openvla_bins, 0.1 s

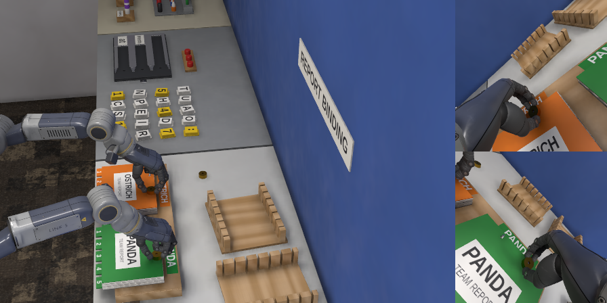R -176 250 1720, 1 81 58, 91 -25 33, 17, tips 14 31 124, 24 63 125, 6 63 125, -10 42 57, -21 41 52. L -214 102 1930, 0 81 58, -100 5 -7, 18, tips 15 -31 124, 23 -64 125, 6 -64 125, -10 -41 57, -22 -41 52. Base. Camera 2135, 0 -81 -58

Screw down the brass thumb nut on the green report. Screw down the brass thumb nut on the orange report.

128 128 128 128 155 148 4 128 127 128 128 129 128 128 129 128 127 129 128 128 128 128 128 128 128 128 156 147 7 129 123 126 128 131 127 128 130 127 127 127 128 128 128 128 128 128 128
